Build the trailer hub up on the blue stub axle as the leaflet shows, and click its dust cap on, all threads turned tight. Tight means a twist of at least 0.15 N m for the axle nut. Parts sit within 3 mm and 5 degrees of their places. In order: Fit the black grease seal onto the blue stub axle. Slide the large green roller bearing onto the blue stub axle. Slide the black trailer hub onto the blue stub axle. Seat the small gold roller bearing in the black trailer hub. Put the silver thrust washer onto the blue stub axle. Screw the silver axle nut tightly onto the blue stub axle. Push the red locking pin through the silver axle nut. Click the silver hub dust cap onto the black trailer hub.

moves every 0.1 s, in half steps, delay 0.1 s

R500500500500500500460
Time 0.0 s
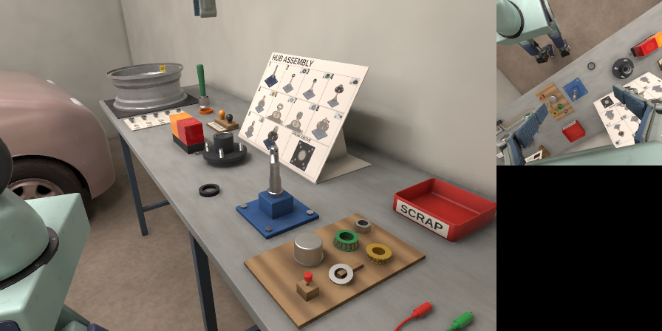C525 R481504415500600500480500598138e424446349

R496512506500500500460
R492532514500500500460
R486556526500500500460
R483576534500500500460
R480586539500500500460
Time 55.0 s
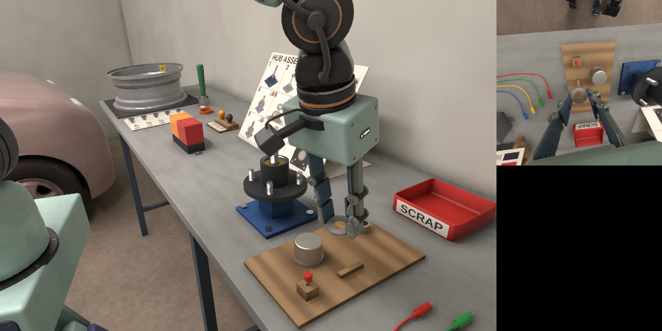C525 R530568354515597517436497576037e446451342

R474434575490500508500
R465458592493500509500
R463478601493500509500
R459490604492500507500
R459498604492500507500
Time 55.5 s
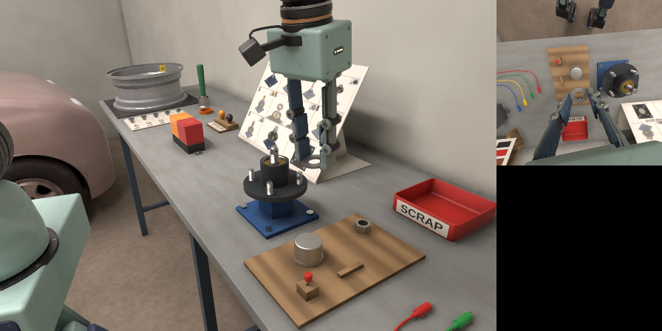C525 R523552374508599508436499577037e439449347

R459500604493500509500
R463502603493500509500
R464508599494500507500
R471522572497500503500
R482530543
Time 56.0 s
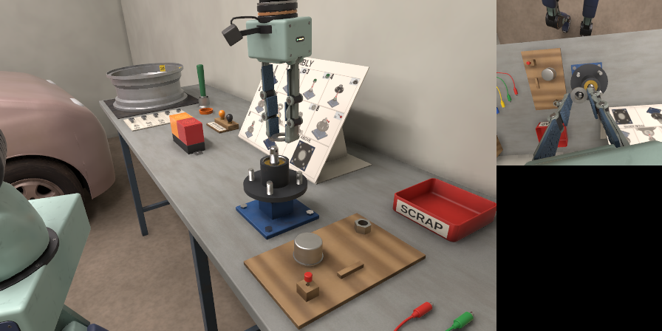C525 R512552402501600500436501577037e443451356

R494522517
R500508504
hold
R499500498501500502500
hold
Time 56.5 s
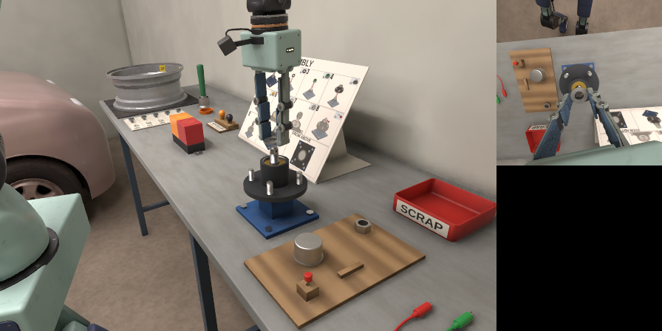C525 R510556407501600500436500577037e444453359

hold
R504516499503500503500
R504532499506500504500
R504540499504500505500
R500536500503500501500
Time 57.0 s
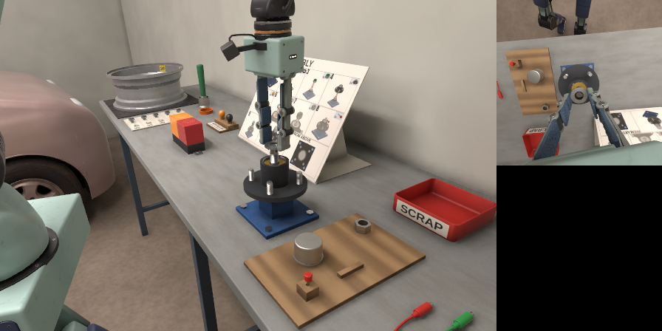C525 R510560407498600502436497577037e447454360

R500530500
R500520500
R500508500
hold
hold
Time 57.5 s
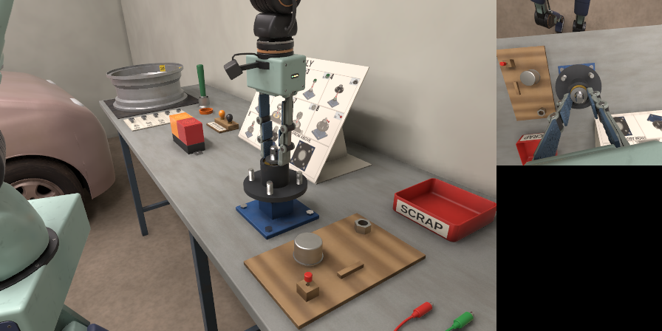C525 R511566407498600503436496577037e449455361

R500500500
hold
hold
hold
R500500500500500500509
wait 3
